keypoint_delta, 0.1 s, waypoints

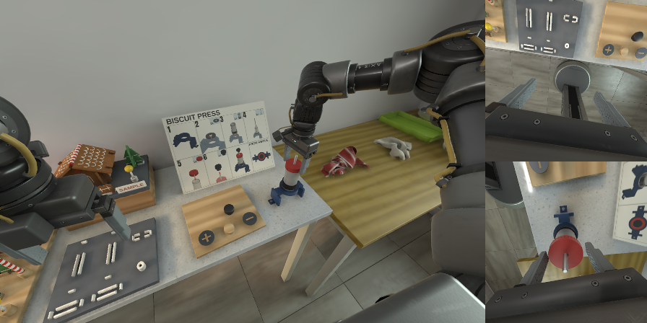R 184 420 489, 0 100 0, -51 0 86, 71. L -257 287 138, 0 100 0, 95 0 32, 110. Base. Camera 1440, 0 64 77, 100 0 0

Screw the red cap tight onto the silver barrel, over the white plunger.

R500500500515500536487501466 L501500500 B500500500
